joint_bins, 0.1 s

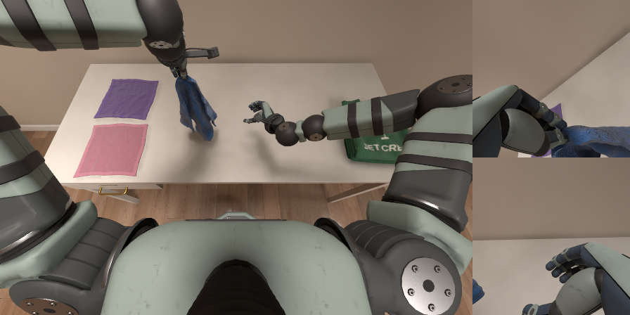R joints 106 37 43 123 -4 51 -6, 518 -49 1038, 31 72 -62, 93 -36 5, 50, tips 13 8 104, 17 70 105, 3 71 105, -11 72 102. L joints 143 18 51 109 67 1 12, 536 151 1198, 10 4 -99, -93 -35 -11, 0, tips 10 -29 105, 18 -40 105, 2 -42 107, -10 -38 102. Torso joints 836. Base. Head 0 66. Camera 114 -1 1546, 41 0 -91, 0 -100 0

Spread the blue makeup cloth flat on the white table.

121 124 128 126 114 133 125 157 128 128 128 128 128 128 128 128 128 128 128 128 130 121 125 125 130 122 137 0 128 128 128 128 128 128 128 128 128 128 128 128 128 128 128 128 128 128
